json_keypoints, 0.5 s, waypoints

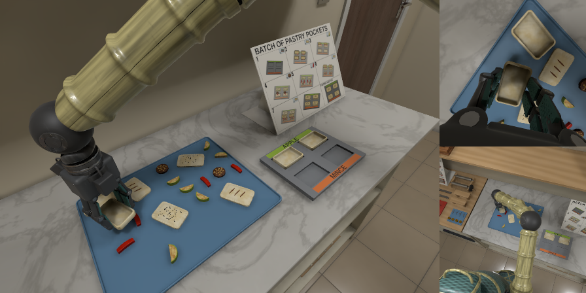R 735 220 67, 1 1 -100, 41 -91 0, 50. Base. Camera 333 174 499, 64 -41 -65, -57 -82 -6
{"arm": {"points": [733.8, 219.4, 187.2, 720.0, 252.3, 67.4, 749.1, 188.3, 67.1]}, "base": [0.0, 0.0, 0.000]}

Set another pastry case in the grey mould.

{"arm": {"points": [679.3, 29.3, 197.8, 655.0, 53.7, 77.7, 704.4, 5.1, 77.8]}, "base": [0.1, 0.0, 0.000]}
